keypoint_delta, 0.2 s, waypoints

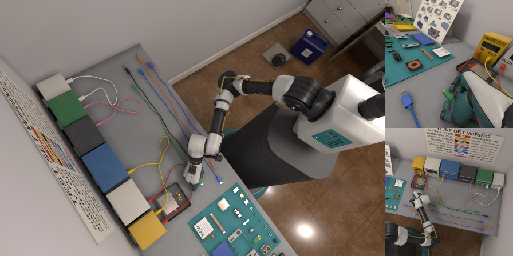R 244 1122 99, 38 91 -17, -41 0 -91, 14, tips 18 27 106, 18 67 108, 6 44 74, -10 40 66, -22 39 60. Base. Camera 1118, 18 94 30, 98 -18 0

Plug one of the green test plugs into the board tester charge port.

R501503501496500493502501507t499505500i500495500m500500500r500500500l501500500 B500500500
